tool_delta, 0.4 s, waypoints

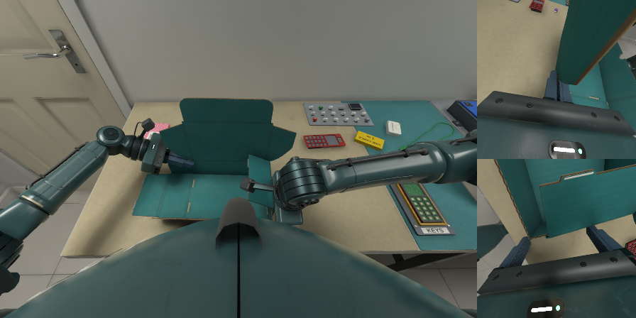R 100 477 217, 0 97 24, -1 -24 97, 110. L -145 475 357, 89 45 0, 0 -1 -100, 2. Base. Head 0 52. Camera 536, 0 79 62, 100 0 0

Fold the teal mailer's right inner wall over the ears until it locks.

R510507484498499502492 L493502505499497497498 B500500500 E500500
